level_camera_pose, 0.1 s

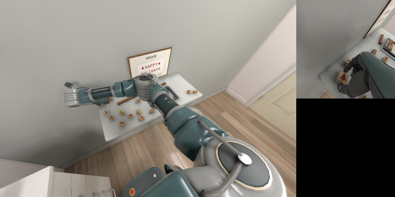R -297 508 396, -19 97 18, 67 -1 75, 18, tips 15 24 125, 15 70 126, 6 44 74, -10 40 66, -21 39 59. Camera 1383, 0 77 64, 100 0 0
R426627349481597518567499575018t500500500i500500500m500500500r500500500l500500500

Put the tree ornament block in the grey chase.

R425628349481597518566499575011t499505500i500494500m500499500
